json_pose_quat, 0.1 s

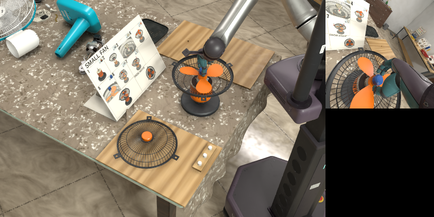R 335 339 208, 0 0 -100, 96 -26 0, 39, tips 15 20 125, 24 74 126, 6 74 125, -10 40 66, -21 39 59. Base. Camera -839 946 1391, 64 -23 -74, -35 -94 -1
{"arm": {"position": [0.335, 0.339, 0.208], "rotation": [0.000, 0.795, 0.606, -0.003], "gripper": 0.039, "thumb": [0.015, 0.020, 0.125], "index": [0.024, 0.074, 0.126], "middle": [0.006, 0.074, 0.125], "ring": [-0.010, 0.040, 0.066], "little": [-0.021, 0.039, 0.059]}, "base": [0.000, 0.000, 0.000]}

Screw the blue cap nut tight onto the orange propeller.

{"arm": {"position": [0.334, 0.339, 0.208], "rotation": [-0.001, 0.604, 0.797, 0.000], "middle": [0.006, 0.073, 0.125], "little": [-0.022, 0.039, 0.059]}}
